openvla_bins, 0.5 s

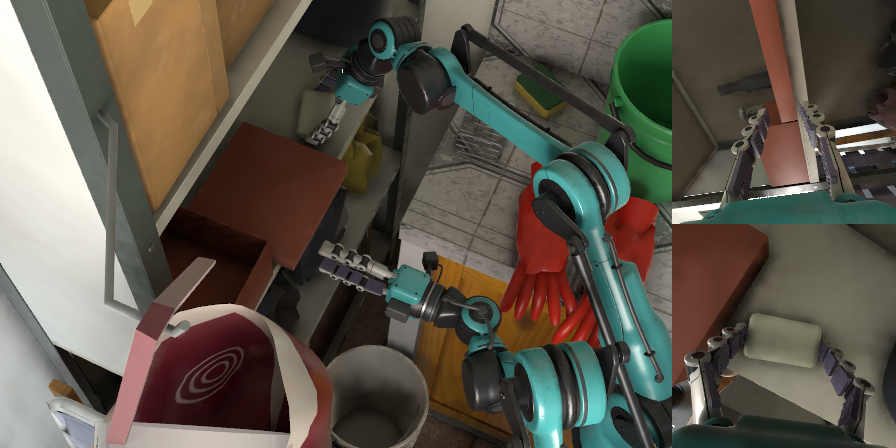R -34 -198 1700, -50 38 78, 12 -86 49, 99. L -6 59 1549, -90 -38 21, -1 50 87, 46. Camera 1393, 1 -50 -87

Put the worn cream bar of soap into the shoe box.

128 128 128 129 127 129 205 128 128 128 128 128 128 100
